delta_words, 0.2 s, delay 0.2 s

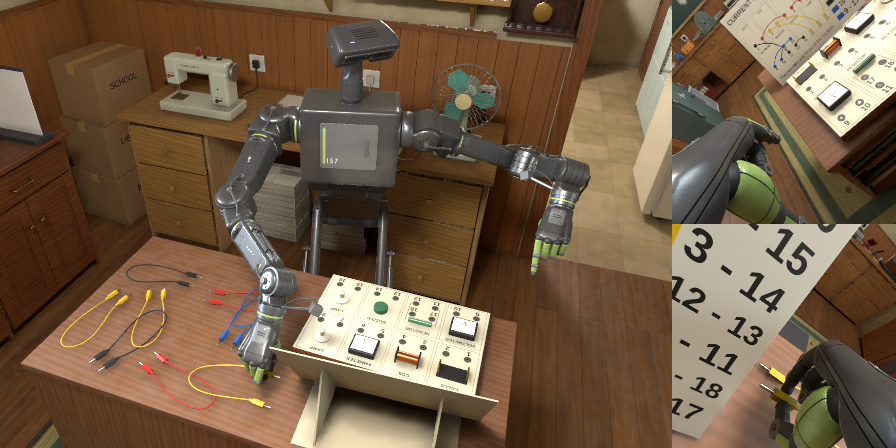R -145 1003 810, -1 100 1, -38 0 -93, 0, tips 18 34 106, 19 56 108, 6 43 66, -10 40 59, -21 40 54. L 523 858 1075, -1 100 1, 46 0 89, 72, tips 15 12 123, 15 -106 124, 6 -44 74, -10 -40 66, -22 -39 60. Base. Camera 1827, 1 58 82, 100 -1 0

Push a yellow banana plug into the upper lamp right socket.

R up 2 away 2 tipaway 0 close 1t501512494i502489494m500501497r500502497l500501499 L right 0 tipaway 0 close 1t500500500i500500500m500500501r500500500l500500500 B500500500
